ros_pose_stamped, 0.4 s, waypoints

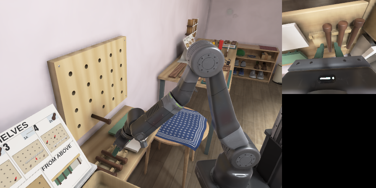R 562 -156 61, 41 -13 -90, 54 83 12, 34. Base. Camera 544 546 743, -12 -87 -47, -99 12 2
pose: {position: {x: 0.5617, y: -0.1565, z: 0.0607}, orientation: {x: 0.288, y: 0.932, z: -0.004, w: 0.220}}
gripper: {position: 0.0337}
base: {forward: 0.0000, left: 0.0000, turn_left: 0.000}

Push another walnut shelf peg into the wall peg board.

pose: {position: {x: 0.5788, y: -0.1624, z: 0.0246}, orientation: {x: 0.288, y: 0.932, z: -0.004, w: 0.219}}
base: {forward: 0.0000, left: 0.0001, turn_left: 0.000}
